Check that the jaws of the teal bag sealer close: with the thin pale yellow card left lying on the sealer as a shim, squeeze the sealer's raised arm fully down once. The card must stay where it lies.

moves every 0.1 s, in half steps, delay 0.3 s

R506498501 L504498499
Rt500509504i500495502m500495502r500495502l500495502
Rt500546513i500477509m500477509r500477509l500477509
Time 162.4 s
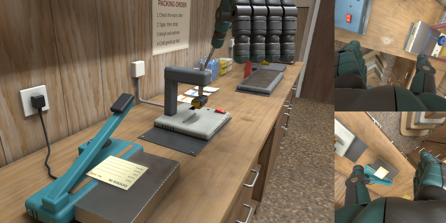C520 R535513376500600499525499403157t500404681i543593684m514593684r486593684l457593684e596471426 L589502192472594479405476520157t500597680i543407683m514407683r486407683l457407683e680458169

Rt500589509i500449513m500449513r500449513l500449513 L503498498
Rt500620487i500440510m500440510r500440510l500440510
Rt500611470i500447503m500447503r500447503l500447503
hold
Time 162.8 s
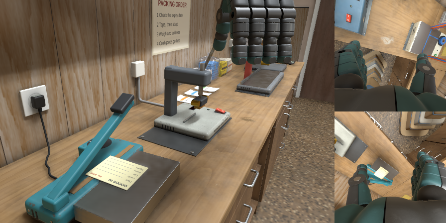C520 R535513376500600499525499403107t500437692i543570693m514570693r486570693l457570693e597470426 L589502192472594479405476520157t500597680i543407683m514407683r486407683l457407683e681457170

hold
Rt500530480i500490499m500487499r500487499l500490499
Rt500529480m500487499r500487499
R496508505501496502500t500527481i500486498m500487499r500487499l500486498e480536509
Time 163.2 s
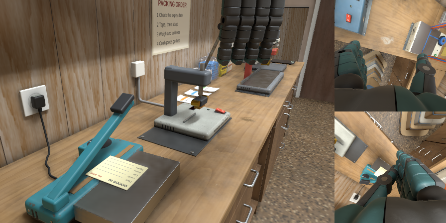C520 R535513376500600499525499403000t500518682i543530697m514530697r486530697l457530697e597470426 L589502192472594479405476520157t500597680i543407683m514407683r486407683l457407683e681458170

R480526509501488504500t500529479i500485498m500489499r500489499l500485498e475538513
R461540515503480508500t500528479i500485498m500490499r500490499l500485498e483530507
R450544520505476511500t500529477m500491499r500491499e460568513
R445540519505472514500i500486498m500496500r500496500l500486498
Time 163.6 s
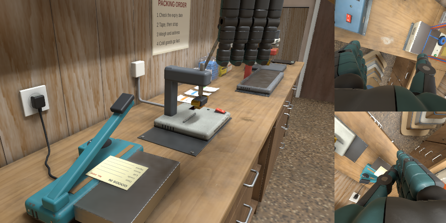C520 R533516377499600499529500404000t500517683i543529698m514529698r486529698l457529698e594475427 L589502192472594479405476520157t500597680i543407683m514407683r486407683l457407683e681458170

R438534519506470515500t500531475m500489499r500489499
R434526521509470516500t500529476m500488498r500488498
R433522520510470515500t500527478m500489499r500489499
R433518522510468515500t500530476i500487498m500491499r500491499l500487498
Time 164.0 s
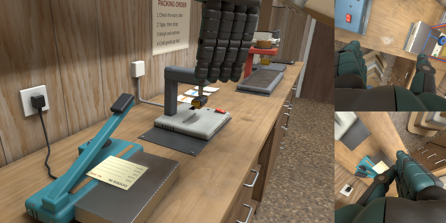C520 R520525381490599501547506412000t500516682i543528697m514528698r486528698l457528697e585489429 L589502192472594479405476520157t500597680i543407683m514407683r486407683l457407683e681458170

R432514521510468515500t500530475m500492499r500492499
R430512522510468515500t500526478m500489499r500489499
R429512520510468515500t500527478m500491499r500491499
R426510520513468515500t500529476m500491499r500491499
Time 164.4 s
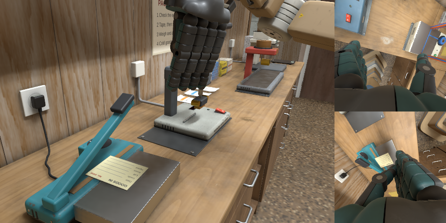C520 R502530386478597504567518428000t500514682i543526697m514526697r486526697l457526697e575504427 L589502192472594479405476520157t500597680i543407683m514407683r486407683l457407683e681458170

R422510518515470514500t500529476m500491499r500491499
R421510516514470512500
R423510515517470510500
R427508514518470509500
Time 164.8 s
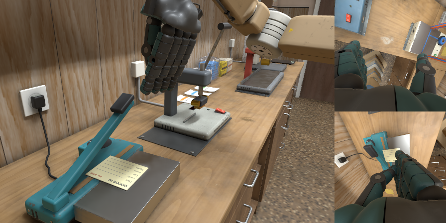C520 R487532391469595505578529445000t500513681i543525697m514525697r486525697l457525697e566515422 L589502192472594479405476520157t500597680i543407683m514407683r486407683l457407683e681458170

R434506514517474507500
R445504512516480506500
R459502507513484505500
R473498504508488504500
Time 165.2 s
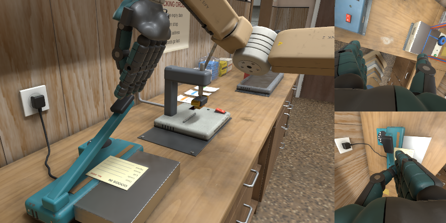C520 R470535395463592508586538466000t500513681i543525697m514525697r486525697l457525697e556524413 L589502192472594479405476520157t500597680i543407683m514407683r486407683l457407683e681458170

R488496501
hold
hold
hold
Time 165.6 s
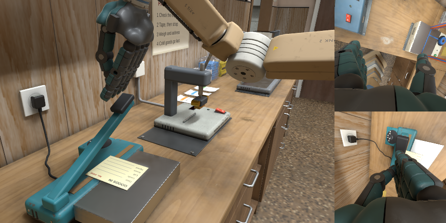C520 R463536396460591510588541476000t500513681i543525697m514525697r486525697l457525697e552525409 L589502192472594479405476520157t500597680i543407683m514407683r486407683l457407683e681458170

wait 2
R506492498
hold
R506492498
hold
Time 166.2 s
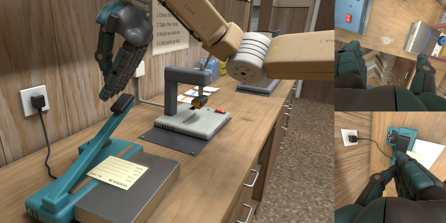C520 R463536396460591510588542476000t500513681i543525697m514525697r486525697l457525697e553526409 L589502192472594479405476520157t500597680i543407683m514407683r486407683l457407683e681458170

hold
R503498500
R502510510
R500524522502502499500
R502534528
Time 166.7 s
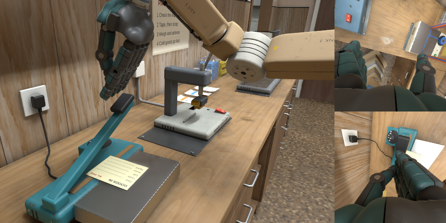C520 R463535396459591510588542476000t500513681i543525697m514525697r486525697l457525697e553525409 L589502192472594479405476520157t500597680i543407683m514407683r486407683l457407683e681458170

R503538529
R511544529
R515550529t500530477i500493499
R518566533i500492499
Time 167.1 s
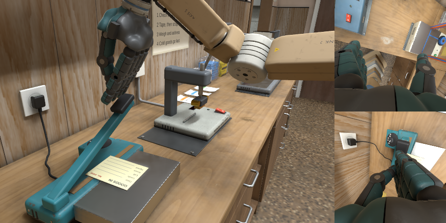C520 R463543401460591511588542476000t500513681i543525697m514525697r486525697l457525697e556527412 L589502192472594479405476520157t500597680i543407683m514407683r486407683l457407683e681458170

R520576535i500491499
R518580533i500490498m500493499r500493499 L504498502
R516578530i500488498l500492499
R514572524i500487498
